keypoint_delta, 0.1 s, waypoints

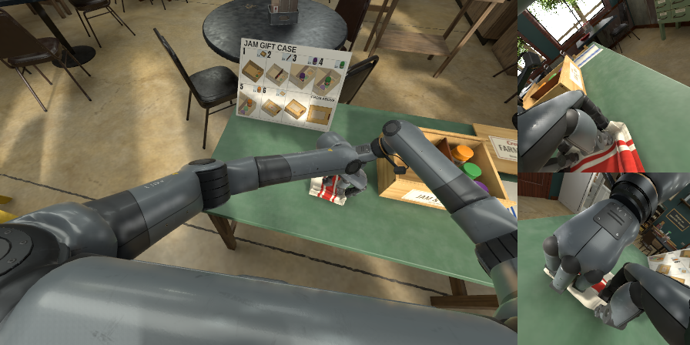R 314 638 400, 0 100 -1, -97 0 24, 0, tips 17 33 123, 24 49 124, 6 49 124, -14 43 56. L 295 635 313, -2 100 -1, -97 -1 24, 0, tips 16 -33 124, 24 -49 124, 6 -48 125, -14 -43 56. Base. Head 8 58. Camera 666, 0 85 53, 100 0 0

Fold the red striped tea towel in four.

R502502499503500500503501500t504534485i499482491m500486491r500499500 L503502499501501500501500501t505465484i499516492m500517490r500500500 B500500500 E496500
